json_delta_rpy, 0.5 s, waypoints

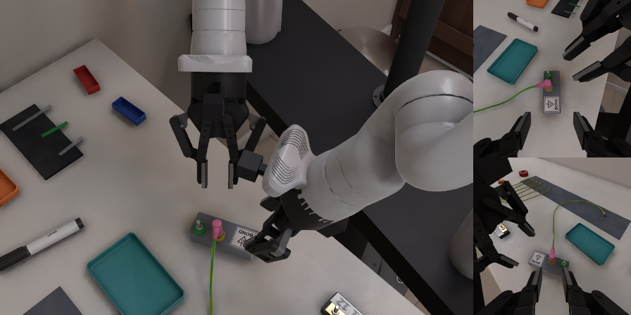R 391 72 115, 38 55 -74, 83 -56 1, 30. L 375 167 92, 30 -40 -87, -80 -60 0, 62. Camera 575 444 720, -29 -50 -81, -85 53 -2

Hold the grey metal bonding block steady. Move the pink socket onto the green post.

{"right": {"position": {"x": 0.7, "y": 3.5, "z": -5.1}, "rotation": {"roll": 0.6, "pitch": -0.3, "yaw": -1.5}}, "left": {"position": {"x": 0.0, "y": -1.2, "z": -7.5}, "rotation": {"roll": 0.0, "pitch": 0.0, "yaw": -0.1}}}
